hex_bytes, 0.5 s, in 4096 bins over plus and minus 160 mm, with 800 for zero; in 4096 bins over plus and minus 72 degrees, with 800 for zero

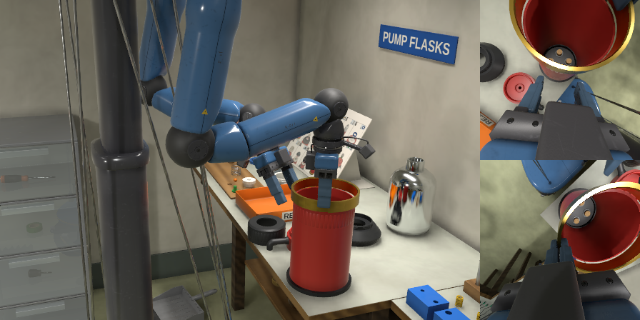R 200 489 1129, 1 100 0, 19 0 98, 7. L 135 539 1276, 43 82 -38, -66 0 -75, 59. Base. Camera 735, 1 33 94, 100 -2 0

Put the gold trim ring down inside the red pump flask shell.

7FB7FF866800800800FFF8647FC8438008008005E8800800800
